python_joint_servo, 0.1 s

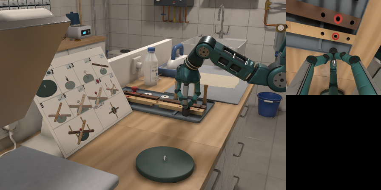R joints -34 8 108 -19 -81 -153, 425 192 67, 0 0 -100, -100 -7 0, 8, tips 0 -11 152, 11 6 153, -12 7 152. Torso joints 773. Base. Camera -286 1013 481, 72 -61 -33, -64 -77 1
arm.servo_j([-0.599, 0.140, 1.887, -0.337, -1.410, -2.665])
arm.gripper.move(0.008)
arm.move_thumb(0.000, -0.011, 0.152)
arm.move_index(0.011, 0.006, 0.153)
arm.move_middle(-0.012, 0.007, 0.152)
torso.move(0.773)
base.move(0.000, 0.000, 0.000)

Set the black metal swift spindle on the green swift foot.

arm.servo_j([-0.707, 0.176, 1.942, -0.393, -1.527, -2.614])
arm.gripper.move(0.000)
arm.move_thumb(0.000, -0.006, 0.149)
arm.move_index(0.004, 0.002, 0.149)
arm.move_middle(-0.004, 0.002, 0.148)
